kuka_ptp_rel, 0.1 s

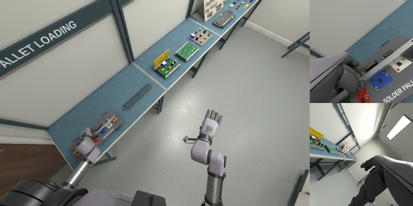R joints -25 8 135 152 45 -158, 418 -251 267, 50 -33 -80, 83 -10 56, 96, tips 15 -12 123, 26 105 124, 5 106 125, -16 106 122, -40 102 103. L joints -42 24 103 -23 -51 89, 200 466 55, 0 -2 -100, -54 -84 2, 10, tips 15 -34 124, 22 -59 125, 5 -59 125, -12 -43 56, -28 -40 51. Torso joints 676. Base. Camera 214 12 913, 35 8 -93, 22 -98 0

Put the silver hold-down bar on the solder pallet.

R: PTP_REL {A1 -0.01, A2 0.12, A3 0.03, A4 0.01, A5 0.06, A6 0.08}
L: PTP_REL {A1 0.26, A2 -0.41, A3 -0.47, A4 -0.29, A5 0.29, A6 -0.12}
L: GRIP(0.0)
